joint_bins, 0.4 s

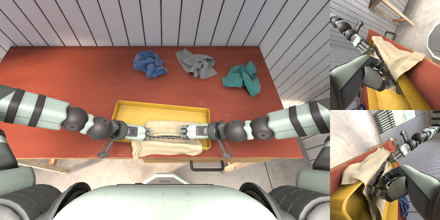R joints 102 50 24 131 -14 9 -140, 335 -95 891, 31 20 -93, -3 98 21, 27, tips 13 20 104, 18 60 105, 3 59 105, -11 59 102. L joints 106 46 32 135 4 19 -129, 326 102 893, 28 0 -96, 4 100 1, 28, tips 12 -19 105, 18 -60 105, 3 -60 105, -11 -58 102. Torso joints 802. Base. Head 0 62. Camera 118 0 1516, 47 0 -88, 0 -100 0

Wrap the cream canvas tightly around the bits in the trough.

127 129 127 130 127 130 126 0 130 148 123 127 120 126 128 123 127 128 125 128 128 128 128 129 128 128 128 83 128 128 128 128 128 128 128 128 128 128 127 128 128 128 128 128 128 128
